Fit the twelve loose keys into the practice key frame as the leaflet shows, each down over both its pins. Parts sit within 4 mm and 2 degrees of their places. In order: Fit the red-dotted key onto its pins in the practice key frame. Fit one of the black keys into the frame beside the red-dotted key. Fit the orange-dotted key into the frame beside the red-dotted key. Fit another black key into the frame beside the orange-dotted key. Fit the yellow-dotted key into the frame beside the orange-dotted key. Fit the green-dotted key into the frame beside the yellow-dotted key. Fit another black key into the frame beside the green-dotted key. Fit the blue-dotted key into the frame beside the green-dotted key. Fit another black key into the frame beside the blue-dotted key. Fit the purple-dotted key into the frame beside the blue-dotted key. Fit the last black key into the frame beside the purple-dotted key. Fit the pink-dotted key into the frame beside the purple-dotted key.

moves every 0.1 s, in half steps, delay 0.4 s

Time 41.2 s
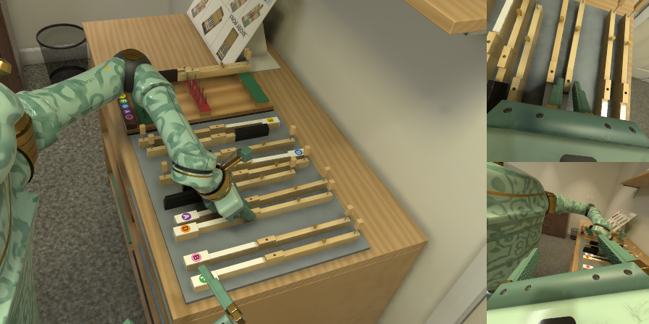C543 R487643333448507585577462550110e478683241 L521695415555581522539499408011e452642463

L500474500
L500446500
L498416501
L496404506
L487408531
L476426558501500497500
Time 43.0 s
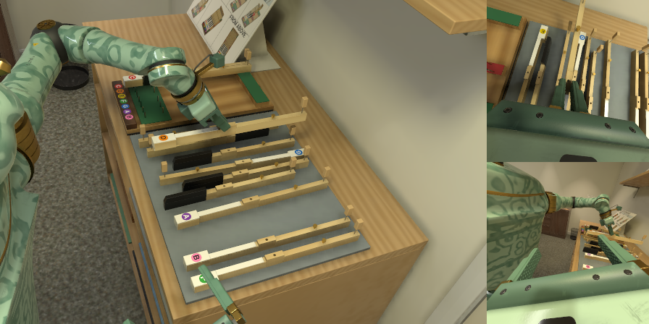C543 R487643333448507585577462550110e478683241 L502670462556580522538499408011e405637475

L458500602e459508490
L457500601e466508491
L459498600
L459500600502498499500
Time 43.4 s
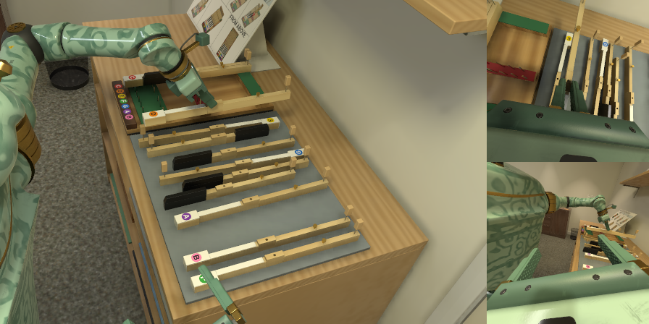C543 R487643333448507585577461550110e478683241 L494670484557579522538498408011e392639473

L457500601
L459500600
L460502597
L463508589e514506506
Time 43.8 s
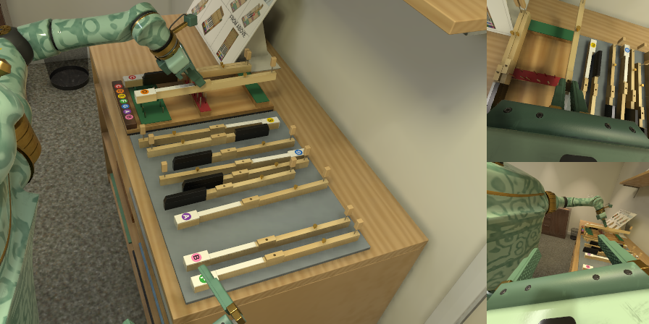C543 R487643333448507585577462550110e478683241 L486671505558579522538498408011e386640472

L470518569
L482526543
L491520518
hold
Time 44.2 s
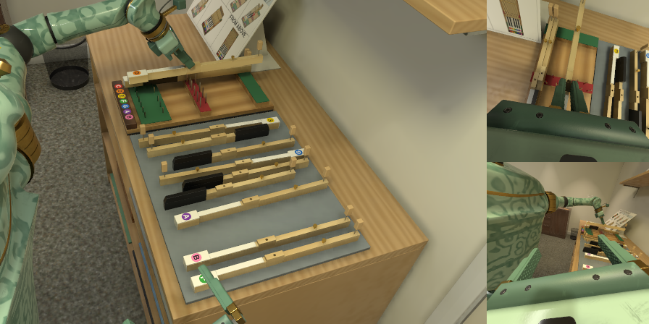C543 R487643333448507585577462550110e478683241 L479671523558578522538498408011e387640472

hold
hold
hold
L498502501501500497500
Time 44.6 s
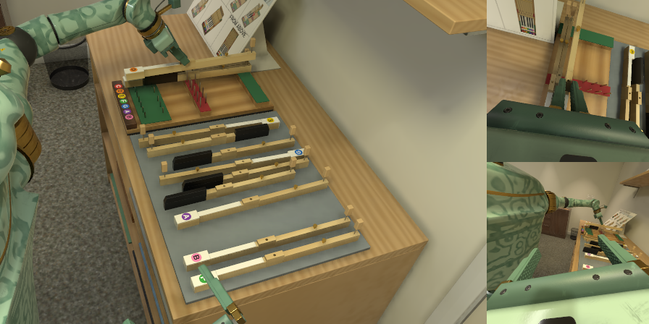C543 R487643333448507585577462550110e478683241 L475676531558578523539499408011e388641472

L497506504502500495500
L496508505502500495500
L496508505
L496504502501500497500
L498504501
L500506500
